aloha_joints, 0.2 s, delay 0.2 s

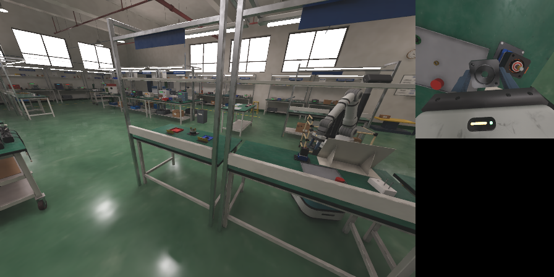R joints 59 24 111 -7 37 33, 314 -454 986, 2 -17 -99, -100 -6 -1, 66. Torso joints 517. Base. Camera 1557 -1317 1492, -93 -8 -37, -10 99 3
[1.029, 0.413, 1.935, -0.122, 0.643, 0.580, 0.60, 0.517, 0.000, 0.000, 0.000]

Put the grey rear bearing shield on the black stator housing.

[1.120, 0.358, 2.003, -0.182, 0.647, 0.831, 0.51, 0.517, 0.000, 0.000, 0.000]
